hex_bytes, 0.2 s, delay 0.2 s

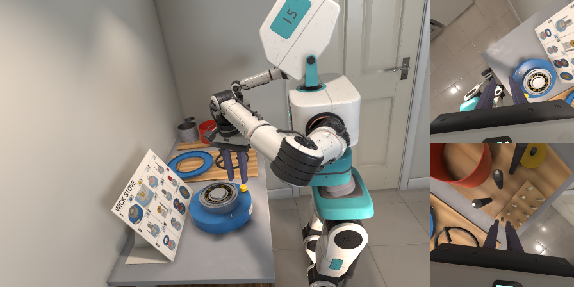R 35 731 1585, 0 100 0, 90 1 43, 20. L -20 522 757, 1 100 1, -85 0 53, 37. Base. Camera 829, -8 45 89, 98 18 0

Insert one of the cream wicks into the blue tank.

8067FF7FD800800800D79800800800800800800B65800800800
